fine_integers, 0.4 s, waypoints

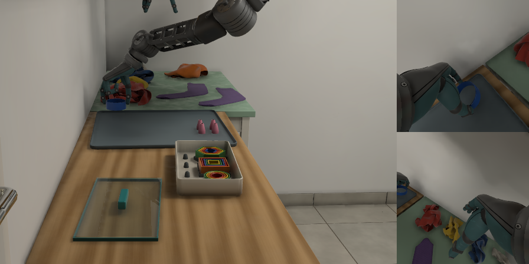R 432 -299 349, 1 1 -100, 100 0 1, 96, tips 15 -12 123, 21 106 124, 4 106 125, -13 107 122. L 597 68 63, 0 0 -100, -100 4 0, 42, tips 15 -7 125, 16 -83 125, 7 -44 68, -10 -40 60. Base. Camera 508 1805 447, -11 -96 -27, -99 11 2
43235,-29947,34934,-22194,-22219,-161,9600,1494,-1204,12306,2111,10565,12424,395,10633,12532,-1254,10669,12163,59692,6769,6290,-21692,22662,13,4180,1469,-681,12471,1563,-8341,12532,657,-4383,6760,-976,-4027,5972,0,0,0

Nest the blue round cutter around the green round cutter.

43197,-29896,34927,-22196,-22216,-154,9600,1492,-1200,12307,2112,10562,12425,393,10631,12533,-1256,10666,12164,56463,15228,8427,-23413,21030,-2,2695,1590,-2626,12356,1691,-6506,12335,658,-4385,6313,-976,-4126,5672,3,3,0
